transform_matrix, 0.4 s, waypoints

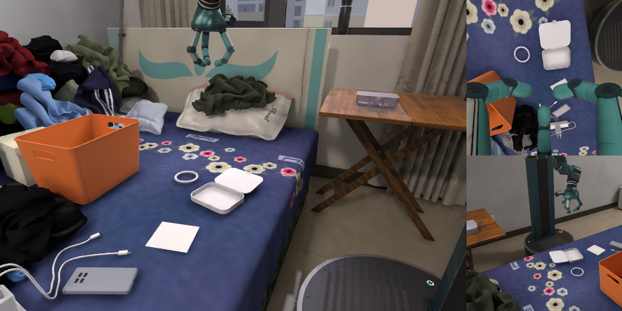R 612 -158 822, -1 0 -100, -64 77 1, 31, tips 0 -27 137, 19 11 137, -19 11 137. Camera 220 572 903, 36 -84 -40, -92 -40 1
matrix: -0.769 -0.639 -0.006 0.612 -0.639 0.769 0.002 -0.158 0.003 0.006 -1.000 0.822; gripper: 0.031; thumb: 0.000 -0.027 0.137; index: 0.019 0.011 0.137; middle: -0.019 0.011 0.137

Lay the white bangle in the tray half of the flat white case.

matrix: -0.506 -0.862 0.002 0.673 -0.862 0.506 0.004 -0.150 -0.004 0.000 -1.000 0.843; gripper: 0.028; thumb: 0.000 -0.022 0.137; index: 0.019 0.010 0.137; middle: -0.019 0.010 0.137
